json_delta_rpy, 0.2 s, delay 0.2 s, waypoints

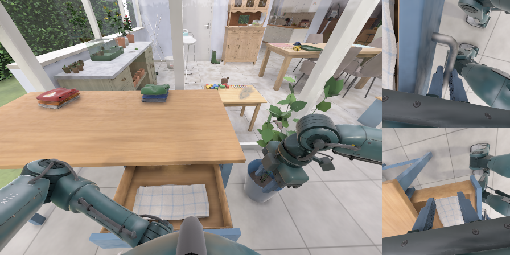R 343 -218 912, 5 17 -98, -100 -3 -6, 42. L 200 72 732, 6 -1 -100, -100 -3 -6, 13. Base. Head 0 39. Camera 114 0 1306, 78 0 -63, 0 -100 0

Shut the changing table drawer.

{"right": {"position": {"x": 0.5, "y": 0.3, "z": -0.7}, "rotation": {"roll": -0.3, "pitch": 0.1, "yaw": 0.0}}, "left": {"position": {"x": 27.5, "y": 0.1, "z": 1.0}, "rotation": {"roll": 0.0, "pitch": -1.3, "yaw": -0.5}, "grip": 0.00}, "base": {"forward": 0.9, "left": -0.1, "turn_left": 0.0}, "head": {"pan": 0.0, "tilt": 0.1}}
